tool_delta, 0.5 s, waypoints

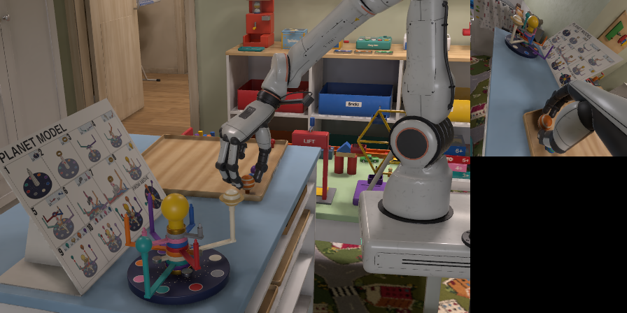R 18 544 1381, 0 100 -1, -86 -1 -51, 39, tips 21 36 176, 33 96 178, 9 96 178, -14 57 94, -30 55 84. Base. Camera 590, -1 33 94, 100 2 0

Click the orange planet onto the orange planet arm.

R500500500500500500481t500506499i500497500m499496499r500500499l500500499
